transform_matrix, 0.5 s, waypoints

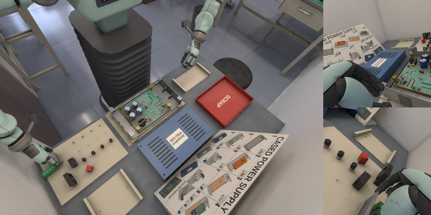R 362 -532 50, 0 13 -99, 100 2 0, 29, tips 13 11 104, 12 69 105, 5 37 55. L 381 125 152, -13 -49 -86, -83 53 -18, 20, tips 13 -23 104, 18 -56 105, 4 -55 106. Base. Camera 699 -352 731, -31 37 -88, 65 75 8
right matrix: -0.019 1.000 -0.002 0.362 0.991 0.019 0.134 -0.532 0.134 0.001 -0.991 0.050; gripper: 0.029; thumb: 0.013 0.011 0.104; index: 0.012 0.069 0.105; middle: 0.005 0.037 0.055
left matrix: -0.548 -0.827 -0.126 0.381 -0.690 0.532 -0.491 0.125 0.473 -0.182 -0.862 0.152; gripper: 0.020; thumb: 0.013 -0.023 0.104; index: 0.018 -0.056 0.105; middle: 0.004 -0.055 0.106
base: 0.000 0.000 0.000

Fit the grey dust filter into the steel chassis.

right matrix: -0.028 1.000 -0.007 0.363 0.990 0.028 0.140 -0.525 0.141 -0.003 -0.990 0.107; gripper: 0.015; thumb: 0.013 0.020 0.103; index: 0.013 0.061 0.104; middle: 0.005 0.037 0.053
left matrix: -0.548 -0.827 -0.125 0.381 -0.690 0.532 -0.491 0.125 0.473 -0.183 -0.862 0.151; thumb: 0.012 -0.022 0.105; middle: 0.004 -0.056 0.106
base: 0.000 0.001 0.001
